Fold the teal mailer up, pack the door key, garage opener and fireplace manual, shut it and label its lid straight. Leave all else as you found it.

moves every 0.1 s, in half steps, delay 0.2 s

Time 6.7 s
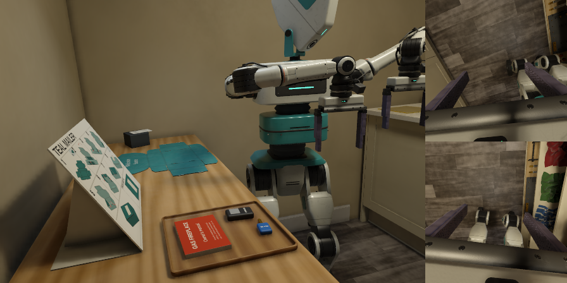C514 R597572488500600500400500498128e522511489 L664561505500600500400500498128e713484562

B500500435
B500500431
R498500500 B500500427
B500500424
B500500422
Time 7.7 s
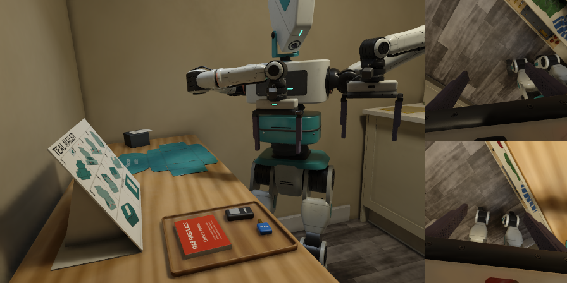C514 R545572494500600500415500552128e483511536 L611561473500600500415500552128e682484495

B500500418
B500500420
B500500421
B500500423
B500500426
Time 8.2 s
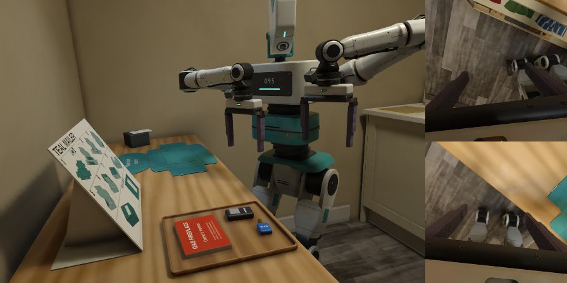C514 R519572512500600500437500578128e474511569 L573561470500600500437500578128e651484468

B500500430
B500500433
B500500438
B500500442
L502500500 B500500447
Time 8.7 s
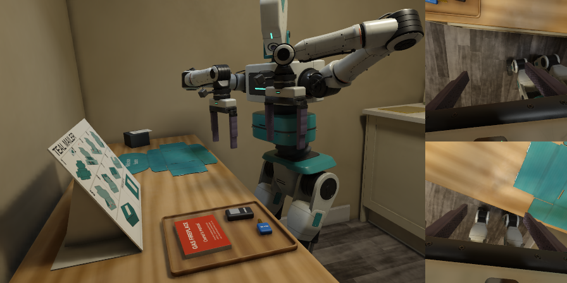C514 R505572529500600500458500591128e475511599 L548561475500600500458500591128e619484454

B500500453
B500500459
R502500498 L500500498 B500500464
B500500470
B500500477
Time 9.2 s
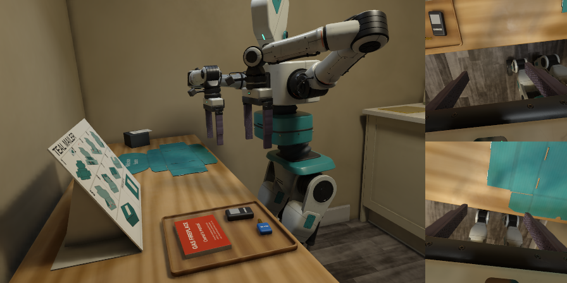C514 R497572545500600500475500597128e480511617 L529561484500600500475500597128e597484450

B500500484
R500500498 L502500498 B500500490
hold
hold
hold
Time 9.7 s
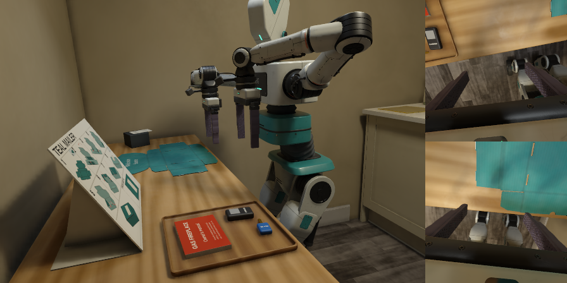C514 R495572549500600500480500598128e483511622 L525561486500600500480500598128e590485449

hold
R472504524
R444508551498498502500
R424512570
R415512577498498502500
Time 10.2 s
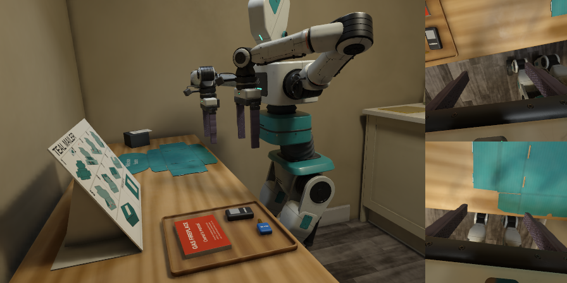C514 R489573554499600499479501598128e482512629 L525561486500600500479500598128e590485449

R408512580497496504500
R408512582
R410512582499498504500
R408512582497498504500
R408512582497498504500
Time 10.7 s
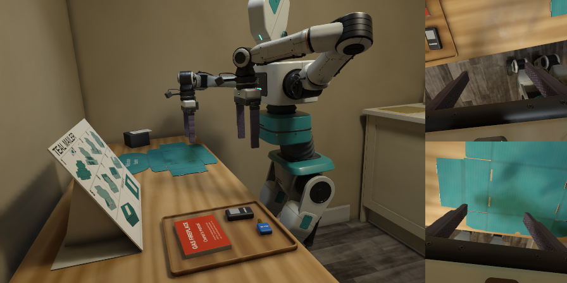C514 R465576576497600497476502597128e482515651 L525561486500600500479500598128e590485449

R408514582497498504500
R410514580499498504500
R410512580499496504500
R408512580497496504500
R410512580497498504500
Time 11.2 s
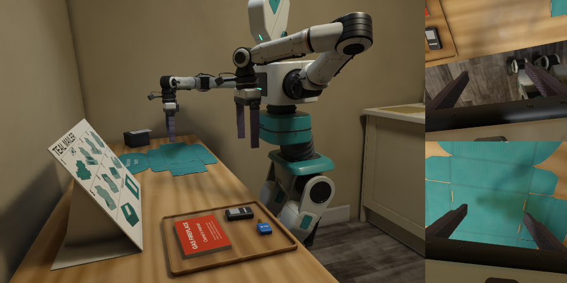C514 R439580598495600494473504596128e486518663 L525561486500600500479500598128e590485449

R424510570499498504500
R440508552
R466504528
R489500507500500502500
hold
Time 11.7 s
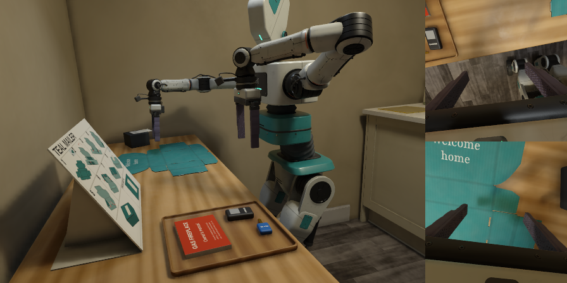C514 R421582615494600493472505596128e486520664 L525561486500600500479500598128e590485449

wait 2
R500500500
hold
L500500498500498500500
L501502496502496500500
L501502494504492503500
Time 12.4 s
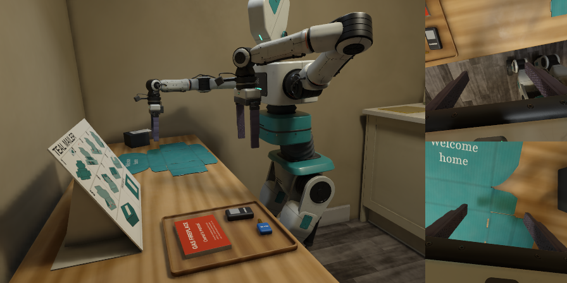C514 R421582614493599492472505596128e486520664 L525561485500600500478500598128e590485449

L501504492506490503500e517520492
L499506490508488503500e519524493
L499508492507484505500e521532491
L499510494509482505500e520540489
L499514496512484504500
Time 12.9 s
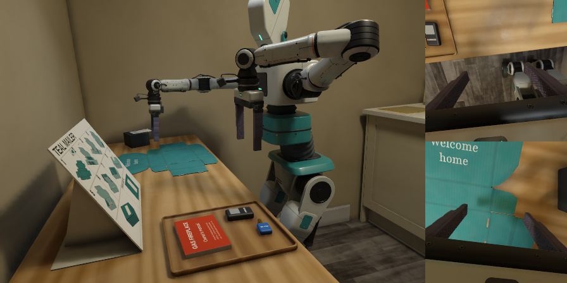C514 R421582614493599492472505596128e486520664 L525562483496600506468494595128e595491447

L494518499514484504500
L491520507514484504500e506556489
L488520514516486502500e502564486
L485522522516488502500e494566487
L482522530516490502500e484566488
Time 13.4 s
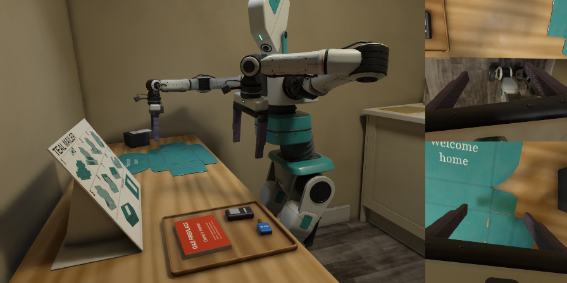C514 R421582614493599492472505596128e486520664 L523568485490598520454478586128e598507443

L479522537516494500500
L474520545514498500500e457564490
L472518553512500498500e446560494
L470514556508504499500e437548499
L472512559504506499500e435538501
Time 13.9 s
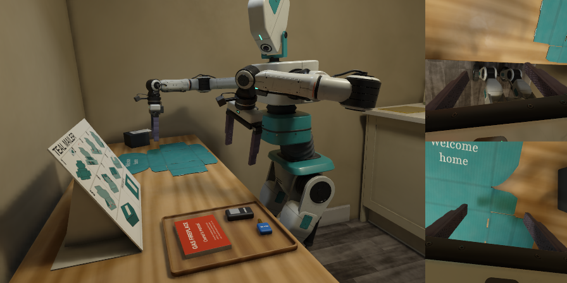C514 R421582614493599492472505596128e486520664 L516573497490594532451467581128e589524441

L471510561502508498500e426528506
L474508559498510500500e424518510
L476506553494512499500e424504512
L479504548490514499500e423490514
L480502542488512500500e425480518
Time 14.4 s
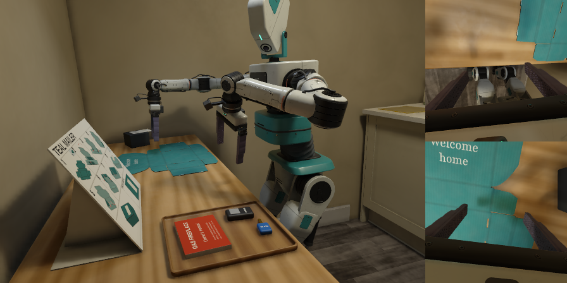C514 R421582614493599493472505596128e486520664 L509576513495595531459470586128e568531443

L483502536484510502500e433476517
L486500528481510503500e436472521
L485500520481510503500e442466524
L486500512481508503500e450464523
L487500506481506503500e459464519
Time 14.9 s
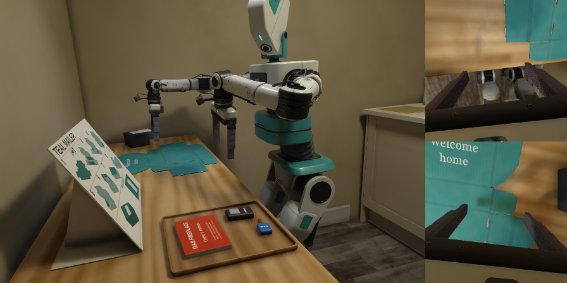C514 R421582614493599492472505596128e486520664 L505576521496598517467483593128e549524448

Re498500500 L490500503483506504500e467466520
L490498499485504504500e473470518
L492498499487502504500e480472515
L492498497490502503500e484478512
L494498497492502503500e489486509
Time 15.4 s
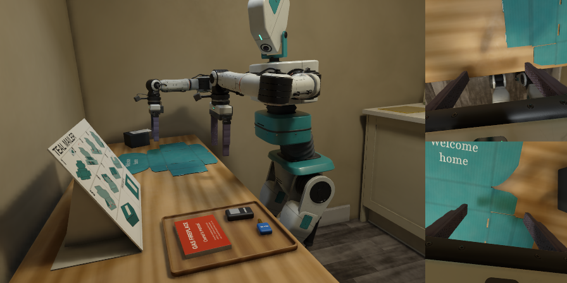C514 R421582614493599492472505596128e486520664 L501576521493600501471497596128e540514454

hold
hold
hold
R500524500
R500548500
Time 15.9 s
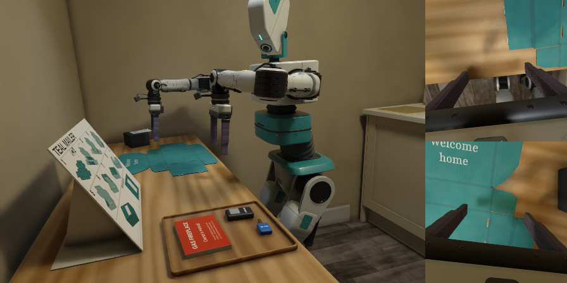C514 R421582614493599492472505596128e486519664 L501575521491600498472500596128e539513455

R500560500
R498558500
R500548500
R501534496
R504518482
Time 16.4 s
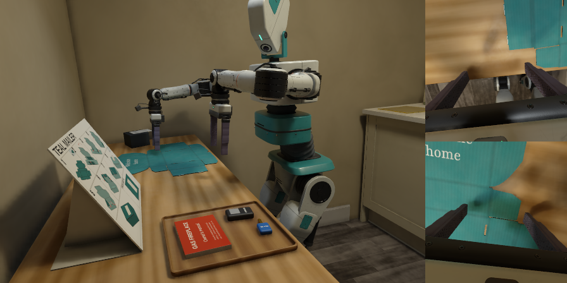C514 R421597614493600492472505596128e486526663 L501575521491600498472500596128e539513455

R509506467
R515502454
R515502450
R513500449
R513500451
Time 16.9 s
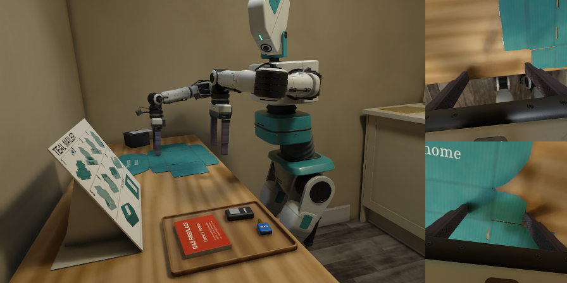C514 R423598606493600494472504596128e485527659 L501575521491600498472500596128e539513455

R513500453
R513502453
R513502453
R515502452
R513502453
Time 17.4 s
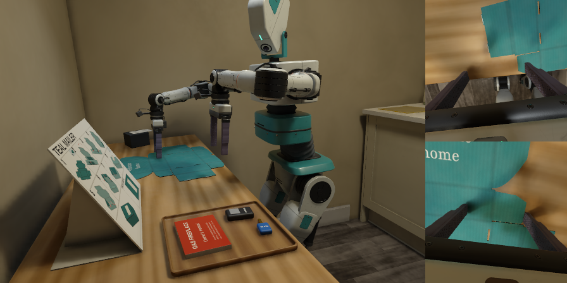C514 R427598592493600493472504596128e483527652 L501575521491600498472500596128e539513455

R512498459498500500500 L500506500500500500460
R504480482 L502532500500500500460
R506464503 L502560500500500500460
R540472502503500496500 L502570500500500500460
R582492489507500493500e505488523 L504564501500500500460
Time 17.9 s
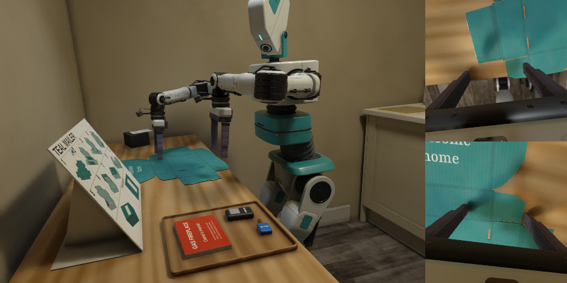C514 R430594587493600493472505596128e482525649 L501584521492600498472500596089e539516455

R601504482507500493500e500492512 L502540500500500500460
R600510482507500493500 L500514500500500500460
R577522486507500493500 L500500502500500500460
R547532493 L500498500500500500460
R523538495503500496500 L500498500500500500460
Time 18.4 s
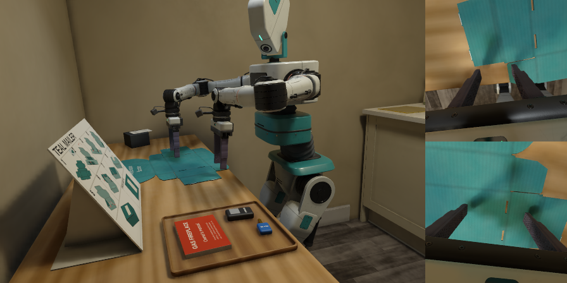C514 R453596583498600499472500596128e483524652 L501591521492600497472500596049e538521455

R506538499 L500500500500500500460
R502534500 L498500500500500500460
L496502499500500500460
L496502499500500500479
hold
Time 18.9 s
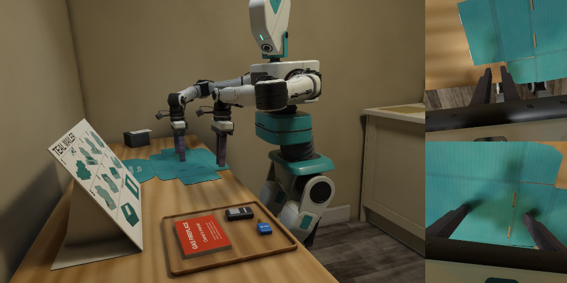C514 R455599582499600500472500596127e483526652 L502591521491600497472500596000e538521455

hold
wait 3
L492502499
hold
hold
hold
